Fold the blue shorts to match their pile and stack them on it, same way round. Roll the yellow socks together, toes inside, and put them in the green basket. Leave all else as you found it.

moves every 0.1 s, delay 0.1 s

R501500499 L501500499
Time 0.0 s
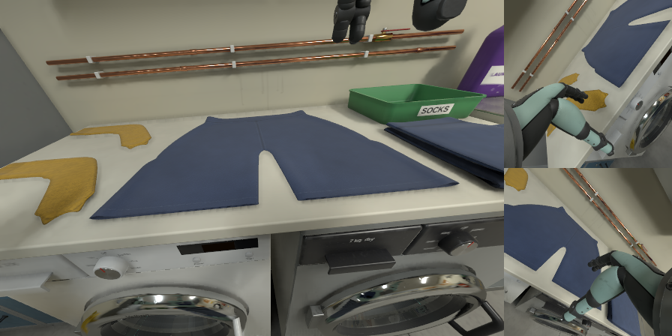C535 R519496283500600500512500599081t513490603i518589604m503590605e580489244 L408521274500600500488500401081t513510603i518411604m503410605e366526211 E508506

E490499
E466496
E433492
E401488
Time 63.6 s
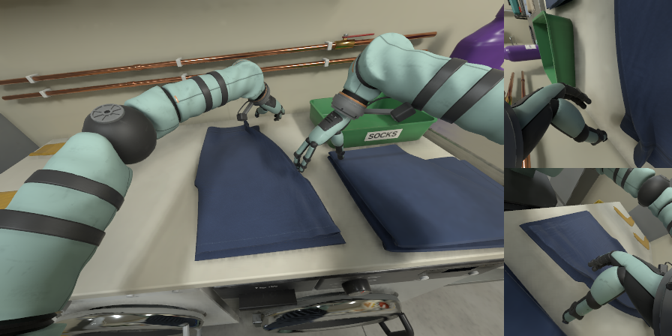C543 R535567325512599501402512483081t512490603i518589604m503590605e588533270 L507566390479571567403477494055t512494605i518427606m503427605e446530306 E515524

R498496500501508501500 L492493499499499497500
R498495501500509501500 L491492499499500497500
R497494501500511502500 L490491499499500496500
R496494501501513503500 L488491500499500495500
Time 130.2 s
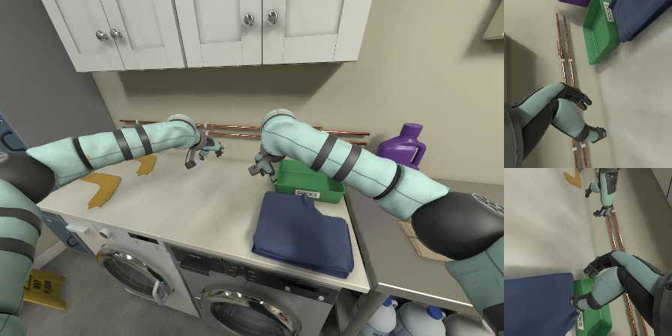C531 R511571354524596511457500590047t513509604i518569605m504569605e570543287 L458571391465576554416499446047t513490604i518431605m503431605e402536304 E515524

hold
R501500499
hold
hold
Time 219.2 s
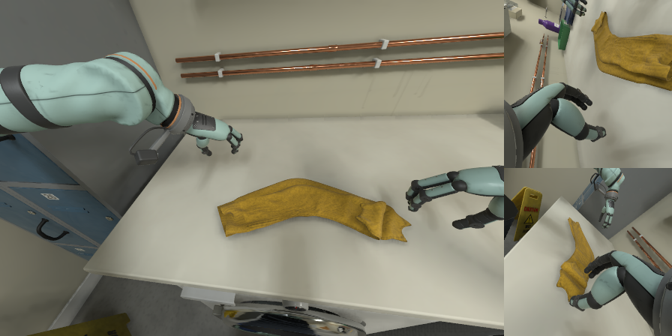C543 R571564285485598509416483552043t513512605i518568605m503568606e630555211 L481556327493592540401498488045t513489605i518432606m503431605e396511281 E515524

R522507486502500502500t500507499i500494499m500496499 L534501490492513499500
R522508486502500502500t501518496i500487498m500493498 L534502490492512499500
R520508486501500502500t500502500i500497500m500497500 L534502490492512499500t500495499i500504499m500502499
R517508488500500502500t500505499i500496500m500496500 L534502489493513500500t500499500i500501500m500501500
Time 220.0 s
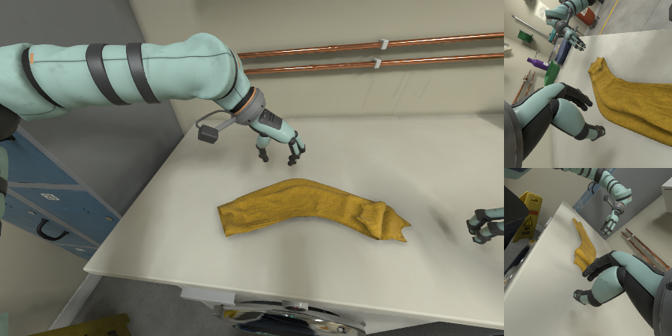C543 R586569275480597513418476551030t512518605i518561605m503562605e630563196 L513558317503598519403498524041t513487605i518434606m503433605e423511296 E515524

L538505482497507503500
L539506480497507503500m500501500e542498505
L539506479497507503500t501494499i500503500m500502499e542502504
L537507479498506503500t500498500i500501501m500502500e542511506
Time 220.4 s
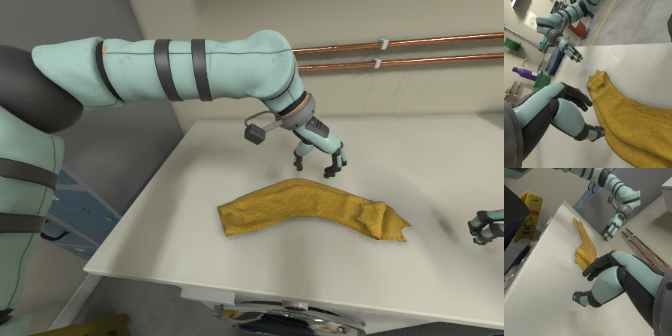C543 R586569275480597512418476551032t512517604i518561605m503562605e630563196 L533561308498599512407494536040t512487604i518435605m504434605e442511299 E515524

R499500499 L535509480497506503500t501492499i500505500m500503500e537516505
L532509481497506502500t500500501i500501500m500501500e536518504
L528510483498506502500t500501500m500501500e533516500
L524509485498506502500t500501500e531515499
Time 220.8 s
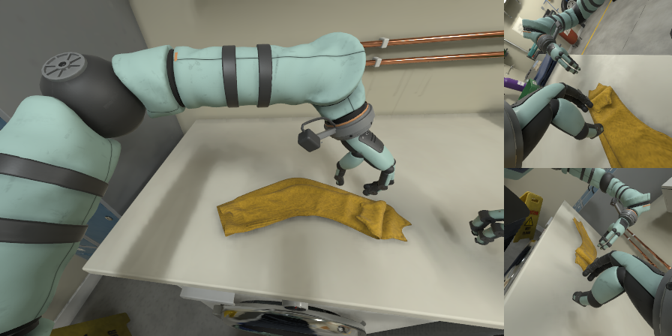C543 R586569275480597512418476551032t512517604i518561605m503562605e630562196 L547565299494599508411491545034t513484605i518438605m504436605e458517300 E515524

L520509487498505502500t500501500e526520500
L517511490498504502500e522521500
L513510492499503501500m500501500e518516499
L510510493499502501500e514511498
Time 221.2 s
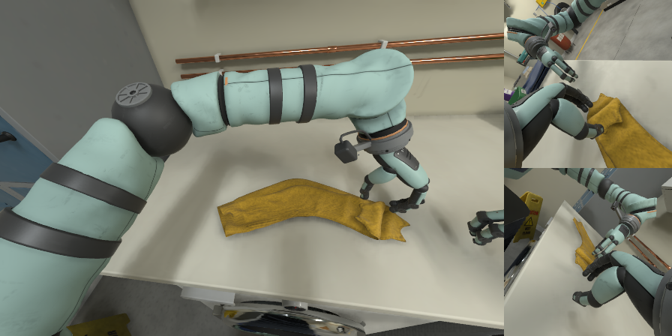C543 R586569275479597512418476551032t512517604i518561605m503562605e630563196 L556569295491599506415489552035t513484605i518437605m504437605e469525300 E515524

L508511494e510508498
L506514495e506507499
L504513496
L503511497
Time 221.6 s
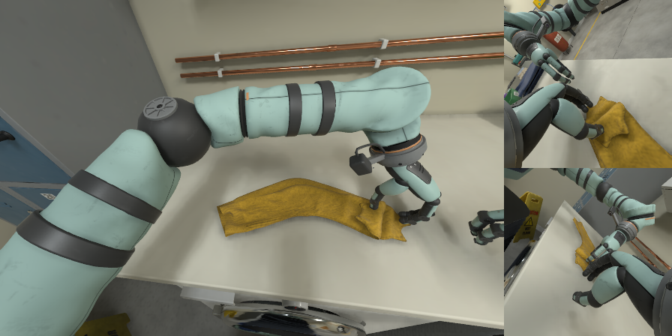C543 R586569275479597512418476551032t512517604i518561605m503562605e630563196 L559574293491599505415489552035t513485605i518437605m504438605e472528299 E515524

L501506498
hold
hold
hold
hold
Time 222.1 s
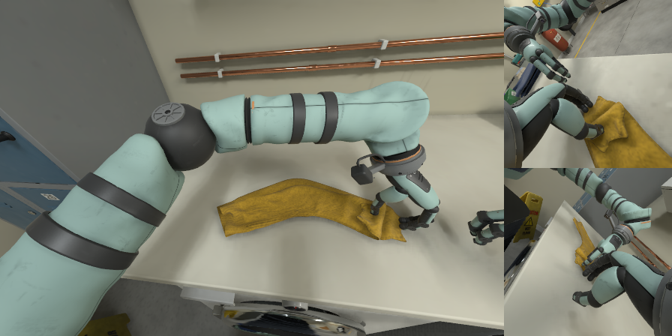C543 R586569275479597512418476551032t512517604i518561605m503562605e630563196 L560576293491599505415489552035t513485605i518437605m504438605e473529299 E515524

L498500500
R498499500
R497499500
R498500499 L498500499
hold
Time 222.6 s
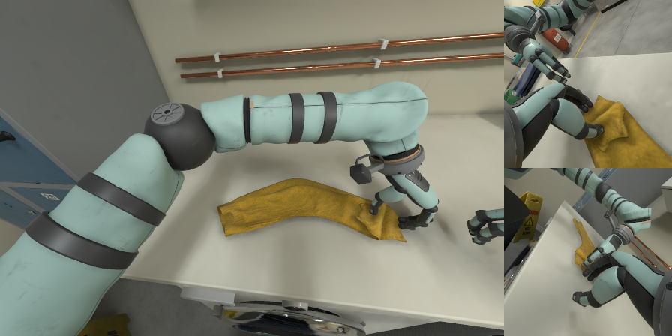C543 R585569275479597512418476551032t512517604i518561605m503562605e630563196 L559576293491599505415489552035t513485605i518437605m504438605e473529299 E515524

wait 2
L499501500
hold
L499501499
L499501499
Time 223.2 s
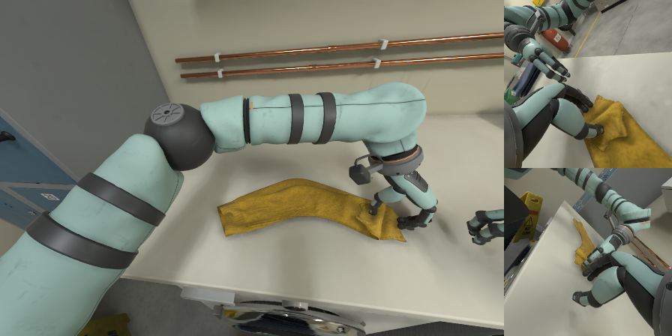C543 R585569275479597512418476551032t512517604i518561605m503562605e630563196 L559577293491599505415489552035t513485605i518437605m504438605e472529299 E515524

L499501499
L499501499
L499501499
L499501499
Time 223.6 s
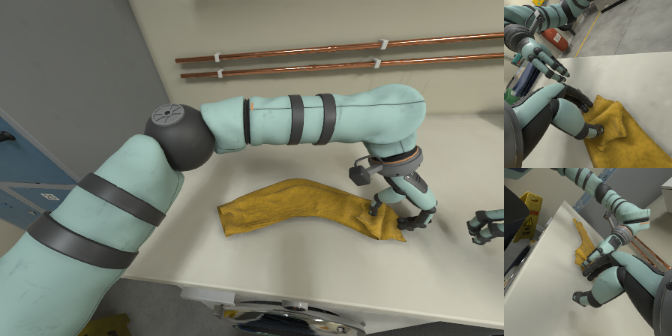C543 R585569275479597512418476551032t512517604i518561605m503562605e630563196 L559577293491599505415489552035t513485605i518437605m504438605e473530300 E515524

hold
L499501499
hold
L499501500t500499500
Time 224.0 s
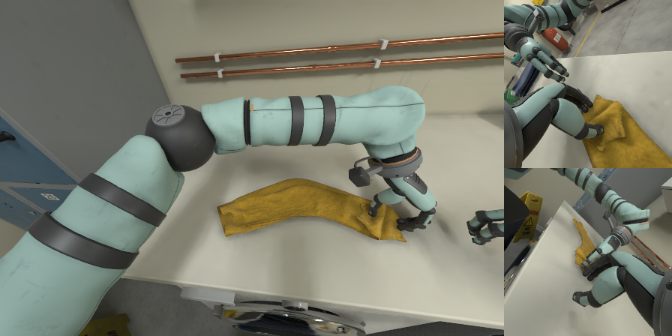C543 R585569275479597512418476551032t512517604i518561605m503562605e630563196 L559578293491599505415489552035t513485605i518437605m504438605e473530300 E515524

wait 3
Lt500498500
L498501500500501500500t501490499i500505500m500503500
L497501500t500498500i500501500m500502500
L497501500501500501500t500495499i500503500
L497501500t501486496i500509498m500505499
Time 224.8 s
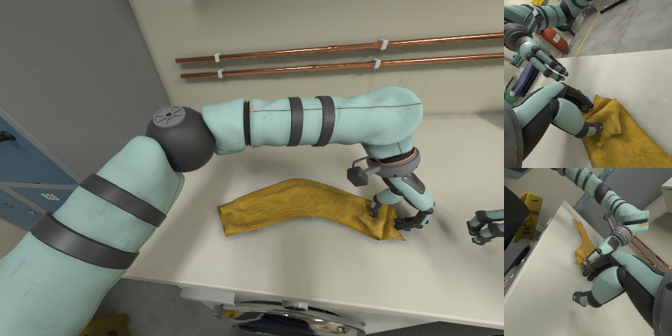C543 R585569275479597512418476551032t512517604i518561605m503562605e630563196 L559578293491599506416489553028t513480604i518439605m504440605e472530300 E515524

L497500500501500501500t500499500i500504500m500503500
L497500501501500501500t500493499i500504500
L497500501501500502500t499505502i500498501m500500501
L498500500501500502500t500501502i500502501m500504501
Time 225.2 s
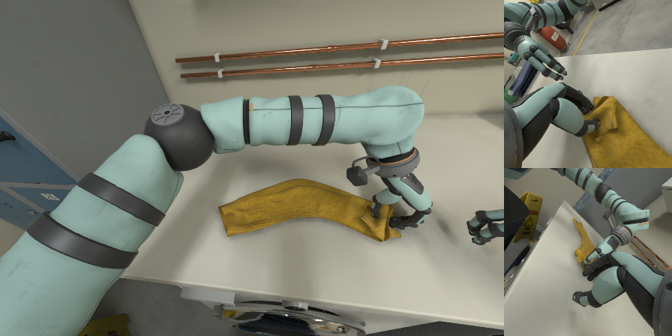C543 R585569275479597512418476551032t512517604i518561605m503562605e630563196 L558578294488599507416486553017t513473603i518444605m504442605e473529299 E515524

L498501500502500502500t500502501i500500501m500501500
L497501500502500502500t501489497i500508498m500504499
L497501500502500503500t500498500i500502500m500502500
L497501500502500504500t500497500i500505500m500504500
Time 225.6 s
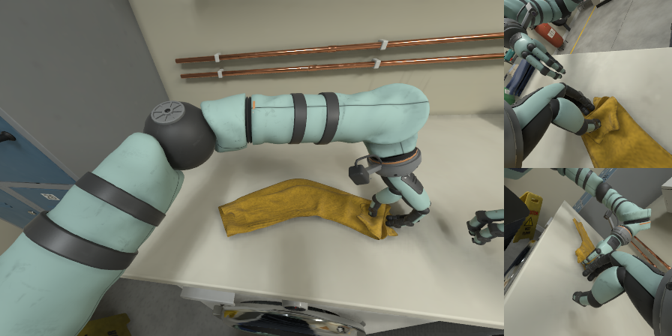C543 R585569275479597512418476551032t512517604i518561605m503562605e630563196 L557578294484598510417481552010t513470603i518449604m504446605e474528299 E515524

L498500500502500504500i500502501m500504501
L498501501502500503500t500498500i500504500m500504500
L497501501502500502500i500502500
Lt501490497i499507498m500503499
